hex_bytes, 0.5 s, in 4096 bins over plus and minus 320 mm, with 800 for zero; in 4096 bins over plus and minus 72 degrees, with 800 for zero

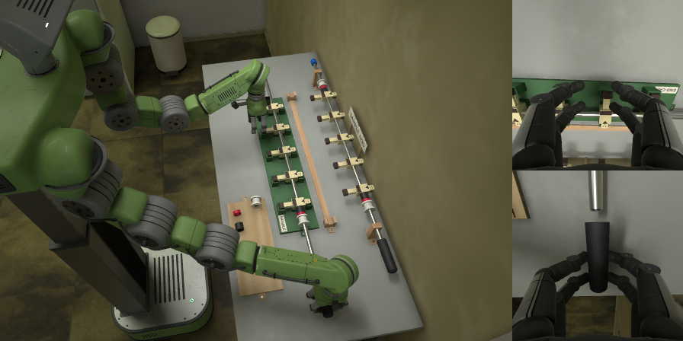R 194 1184 332, 0 100 0, 99 0 17, 24, tips 19 -19 146, 18 21 146, -18 21 146, -18 -19 146. L -11 1115 982, -1 100 0, -18 -1 98, 38, tips 19 27 146, 18 -27 147, -18 -27 147, -18 27 147. Base. Camera 1231, -1 82 57, 100 1 0

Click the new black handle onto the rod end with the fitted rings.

8998057FD7FF8177FAEE8800800800800800800800800800800800800800800800800800800B3B800800800800800800800800800800800800800800800
